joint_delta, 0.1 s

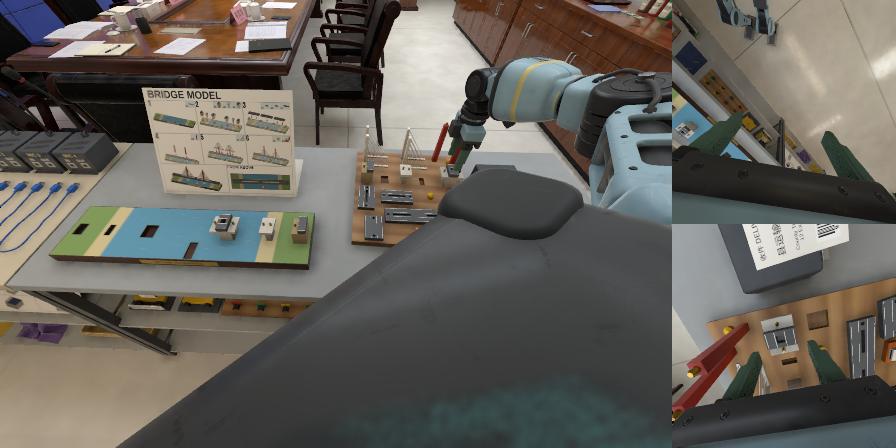R joints 106 76 -108 55 101 -74 -70, 408 -709 915, 0 0 -100, -73 68 1, 64. L joints 127 65 -79 121 -67 109 -119, 358 303 1181, 0 0 -100, 0 100 0, 110. Torso joints 475. Base. Head -38 51. Camera 127 -47 1389, 50 -39 -78, -61 -79 0

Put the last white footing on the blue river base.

R483492500476510511484500 B500500500
